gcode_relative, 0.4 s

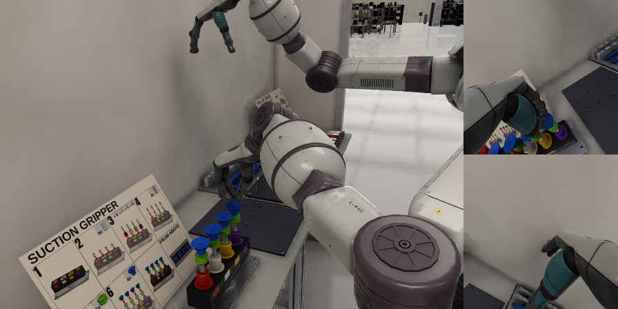R 836 -54 583, 0 0 -100, 100 0 0, 119, tips 21 -14 152, 30 130 154, 6 130 155. L 624 267 226, 3 0 -100, -100 0 -3, 1, tips 21 -47 152, 34 -68 154, 9 -68 154. Base. Camera 262 1032 670, 40 -84 -36, -91 -42 -4

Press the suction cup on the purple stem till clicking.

T2 G91 G1 X0.1 Y0.0 Z-18.5 A0.0 B0.0 C0.0 S3.4
T2 M100 (thumb) -0.4 4.7 2.0
T2 M100 (index) 0.2 -3.2 2.0
T2 M100 (middle) 0.0 -3.1 2.0
